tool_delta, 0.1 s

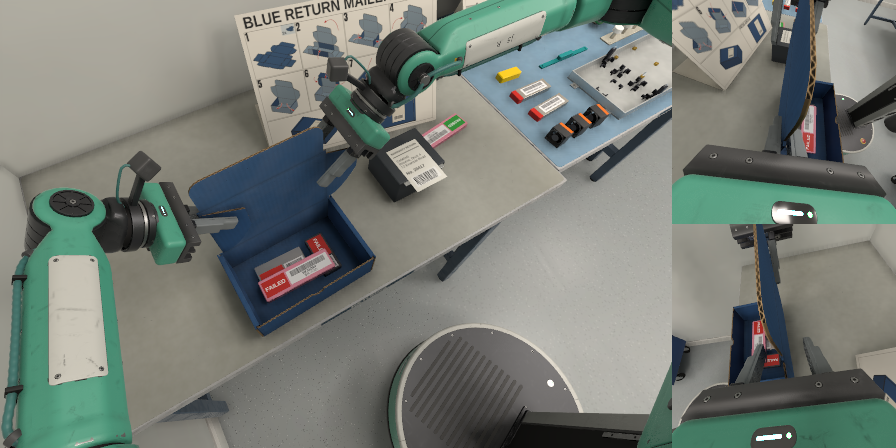R -26 490 358, -64 66 -39, -52 0 86, 56. L -166 507 266, 65 64 40, 52 0 -85, 8. Base. Camera 690, 1 89 45, 100 -2 0

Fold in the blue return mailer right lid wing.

R492502462501484499500 L501500500500500500497 B500500500
